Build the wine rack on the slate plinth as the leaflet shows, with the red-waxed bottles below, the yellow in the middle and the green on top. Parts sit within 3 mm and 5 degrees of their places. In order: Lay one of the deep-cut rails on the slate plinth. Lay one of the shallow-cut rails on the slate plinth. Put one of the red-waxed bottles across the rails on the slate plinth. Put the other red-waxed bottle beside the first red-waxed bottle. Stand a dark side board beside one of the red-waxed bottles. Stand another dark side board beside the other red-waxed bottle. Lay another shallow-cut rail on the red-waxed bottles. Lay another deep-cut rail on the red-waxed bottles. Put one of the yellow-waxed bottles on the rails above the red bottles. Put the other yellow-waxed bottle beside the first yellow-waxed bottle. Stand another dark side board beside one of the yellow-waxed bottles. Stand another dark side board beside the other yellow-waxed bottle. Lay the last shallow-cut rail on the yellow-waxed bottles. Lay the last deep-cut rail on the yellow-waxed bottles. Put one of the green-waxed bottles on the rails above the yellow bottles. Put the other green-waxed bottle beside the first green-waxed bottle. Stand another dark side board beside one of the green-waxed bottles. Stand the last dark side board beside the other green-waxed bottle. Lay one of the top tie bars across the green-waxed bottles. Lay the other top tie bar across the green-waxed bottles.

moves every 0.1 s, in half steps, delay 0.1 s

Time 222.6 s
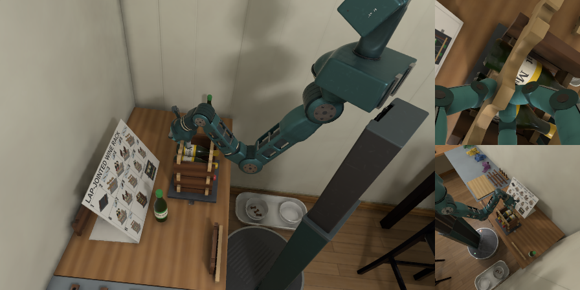C545 R486696446502593536600499496007t500479652i507504647m494503649e552686418

R500504500502502496500t499539472i495481492m516476481
R500506500501502498500t499539472i495481492m516476481
R500508500501502498500t499539472i495481492m516476481
R500510500t499539472i495481492m516476481
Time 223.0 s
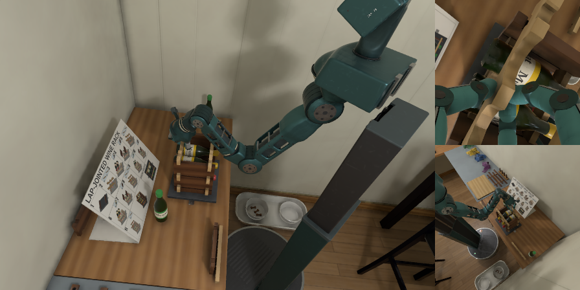C545 R486697446504593536600498495007t500479652i507504647m494503649e551686418

R500512500t499539472i495481492m516476481
R500512500t499539472i495481492m516476481
R500512500t499539472i495481492m516476481
R501512498t499539472i495481492m516476481
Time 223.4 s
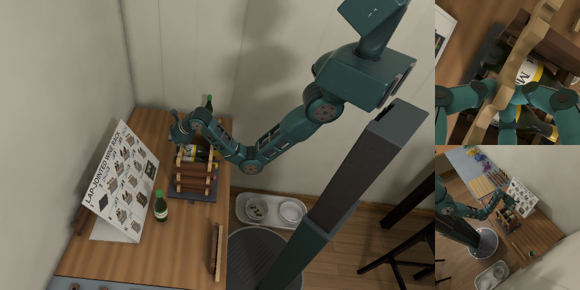C545 R486700446504593536600498494007t500479652i507504647m494503649e553687418

R501512498t499539472i495481492m516476481
R500508500t499539472i495481492m516476481
Rt499539472i495481492m516476481
Rt499539472i495481492m516476481
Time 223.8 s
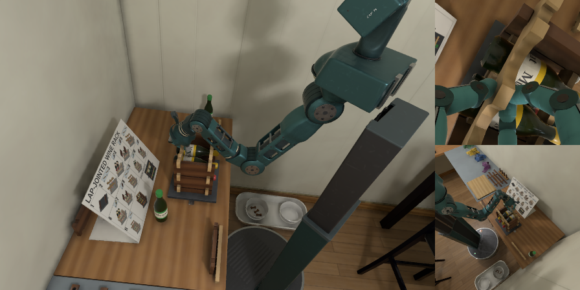C545 R486702446504593536600498494007t500479652i507504647m494503649e554687417

Rt499539472i495481492m516476481
Rt499539472i495481492m516476481
R500502500t500522488i496492496m510489491
Rt500500499i499500500m501500500
Rt500499500i501500500m499500500
Rt500499500i502501500m498501500
Rt500499500i502501500m498501500
Rt500499500i502501500m498501500
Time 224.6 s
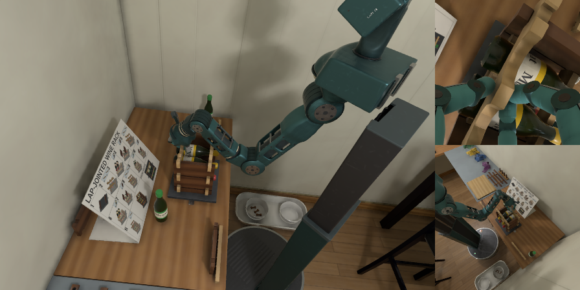C545 R486702446504593536600498494012t500476652i508505647m492504649e554687417

R500492500t500492500i513507503m486508502
R500476500t500484500i523513504m476514502
R501454507502500501500t500482500i525514504m474515502
R503436517504498500500t500482500i522512503m478513502
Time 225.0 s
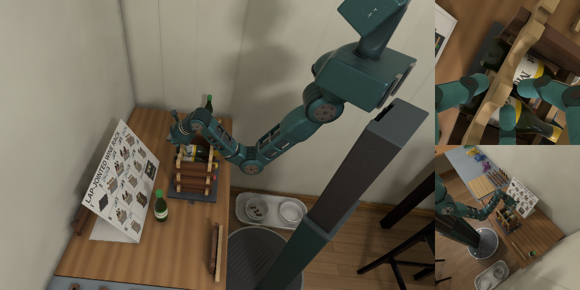C545 R486697446504593537600498495050t500462652i526515651m473515651e551686418

R511438546509494500500t500483500i518510501m482510501
R521458587515490501500t500484500i516509501m485509501
R529482615521486502500t500490500i511506500
R535500627524484501500t500497500
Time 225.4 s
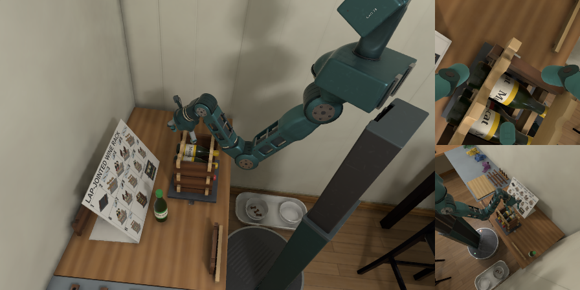C545 R490688462500589546600499501092t500443653i546527653m454527653e550685424

R535516627528484503500
R535530623529486505500
R537544617530486506500
R540554612530486506500
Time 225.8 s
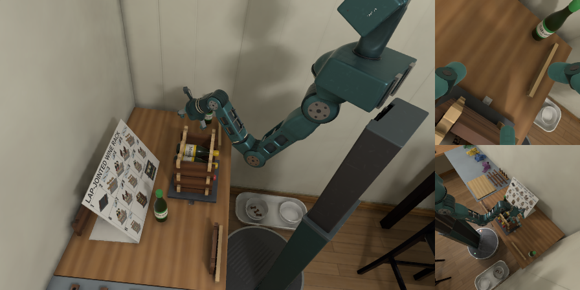C545 R498694492491576565599501513095t500444653i548528653m452528653e563690429

R545564607532488507500
R548570605533490510500
R548574600534490508500
R546574595534492508500
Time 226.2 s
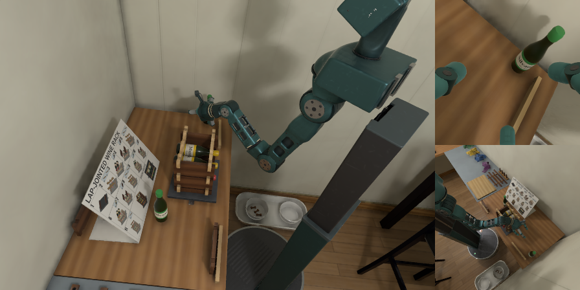C545 R507708514482558579598502521095t500444653i548528653m452528653e577694427

R545572590532496507500
R539566582529500505500
R530560573523502503500
R523554565518502500500
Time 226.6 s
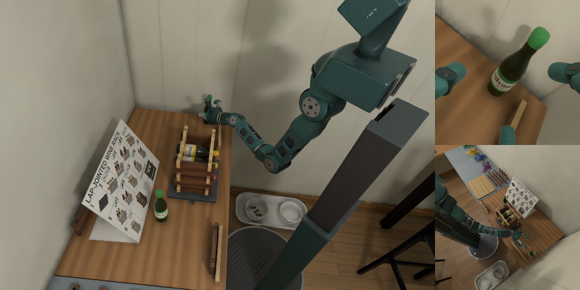C545 R514720529480543588598502522095t500444653i548528653m452528653e580694428

R518544554513504500500
R509532540507504499500
R502518523
R499506511503500499500
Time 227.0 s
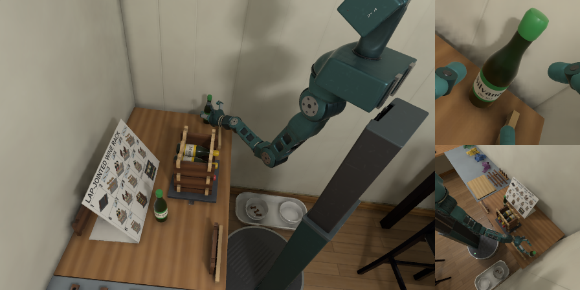C545 R517727539482538591598500519095t500444653i548528653m452528653e578692434

hold
hold
hold
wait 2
R498500499
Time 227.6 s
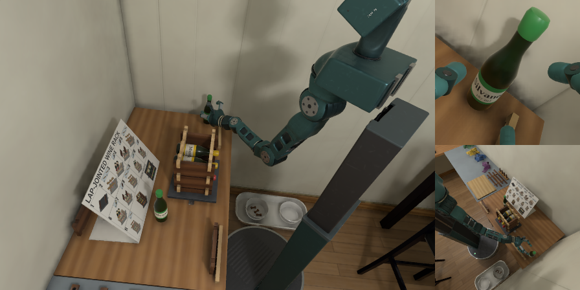C545 R516727539482537591598500519095t500444653i548528653m452528653e578692435

hold
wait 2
R497514514t500501500i499499500m501499500
R494526530t500508499i490494499m510494499
R493534541t500502500i498499500m502499500
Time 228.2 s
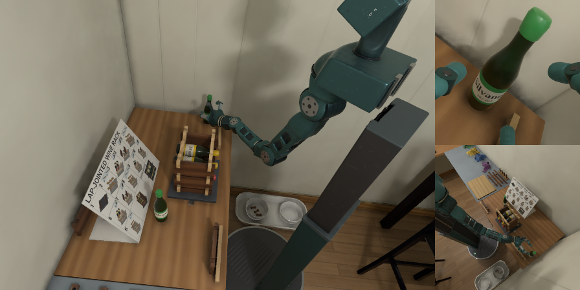C545 R516729541482537591598500519094t500444653i548528653m452528653e576691438

R492536543497498501500t500507499i492495499m508495499
R492534538t500499500i503502500m497502500
R495526533500500500500t500499500
R495518522
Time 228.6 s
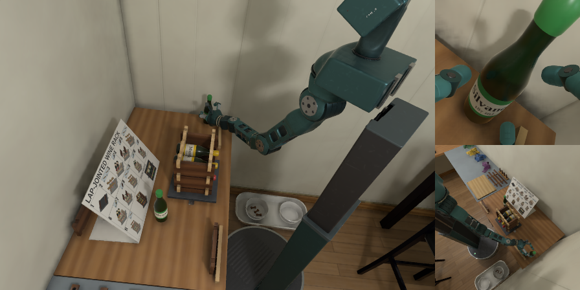C545 R514736549481538591598501520082t500449652i542524652m458524652e571685449

R497512514
hold
hold
hold
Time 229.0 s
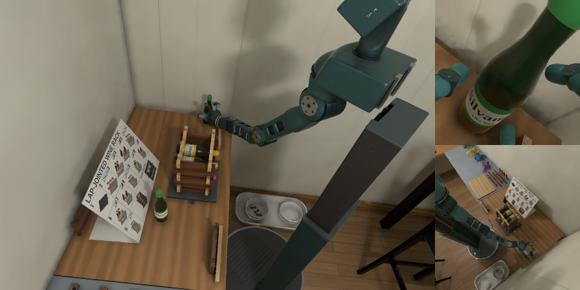C545 R514738552482537591598500520088t500447652i545526652m455526652e569683453

Rt500505500i496497500m504497500
hold
Rt500505500
Rt500505500i496498500m504498500
Rt500505500i496498500m504498500
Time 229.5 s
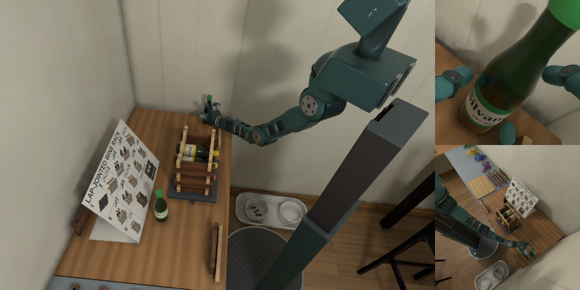C545 R514738552482538591598500520078t500453652i541524652m459524652e569683453

Rt500505500i496498500m504498500
Rt500505500i496498500m504498500
Rt500500501i496498500m504498500
Rt500499500i496498500m504498500
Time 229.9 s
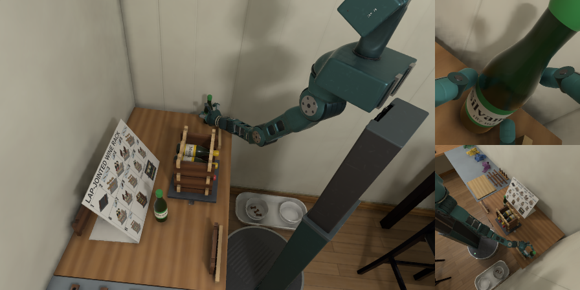C545 R514738551481538591598500520069t500457653i537521652m463521652e569683453

Ri496498500m504498500
Ri496498500m504498500
Ri496498500m504498500
Ri496498500m501500500
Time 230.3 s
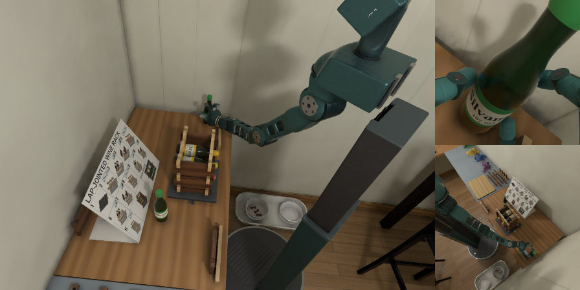C545 R514738552482538591598500520064t500455652i532519652m467519653e569683453

Ri496498500
Rt500508499i492495498m509495498
Rt500522494i476486489m526485489
Rt500535487i462478477m539478477
Rt500538485i461478475m539477475
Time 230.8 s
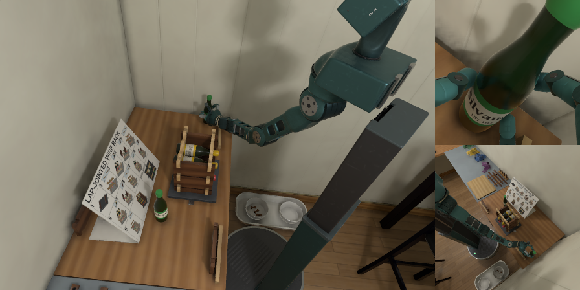C545 R514738552482538591598500520055t500456652i527516651m472516651e569683453

Rt500540484i465479478m536479478
Rt500540485i469481480m531481481
Ri470481481m529482482
Ri471481481m528481482
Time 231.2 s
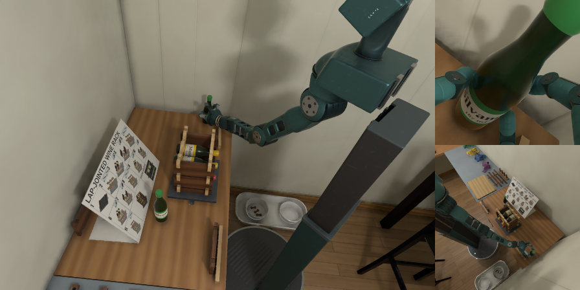C545 R514737552482537591598499520051t500454652i524514650m476514650e569683453

Ri471480481m528481482
R501502498i471480481m528481483
R501498498i472479481m527480483
R501488498i473479481m525481483
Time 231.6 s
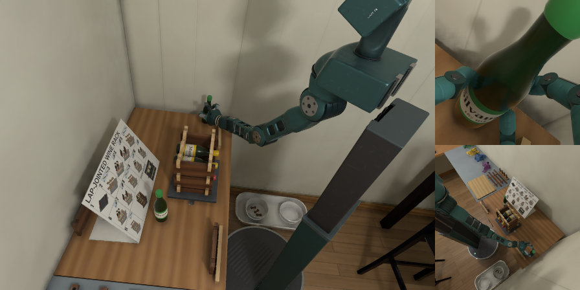C545 R514737552482538591598500520049t500453652i523513650m478512649e569683452

R500478500i474479482m523481484
R498460499503498499500i476478482m521481484
R496442494506494496500i477478483m520481486
R492434480514486489500i478478483m518481486
